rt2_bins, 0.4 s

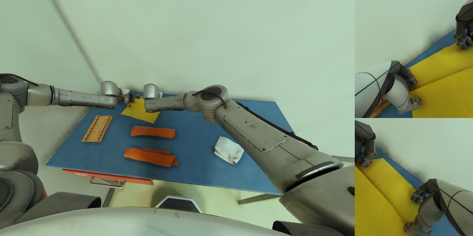R 714 213 149, 0 0 -100, 100 0 0, 58, tips 12 11 134, 25 85 135, 7 86 135, -11 86 132. L 719 408 148, 1 0 -100, -100 0 -1, 36, tips 15 -26 134, 24 -78 135, 7 -79 135, -12 -74 132. Base. Head 6 50. Camera 132 11 737, 64 7 -77, 11 -99 0

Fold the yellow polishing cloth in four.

0 125 129 138 128 128 128 122 129 130 128 128 128 128 128 128 128 128 128 128 128 128 128 128 128 128 165 128 128 128 128 128 128 128 128 128 128 128 128 128 128 128 128 128
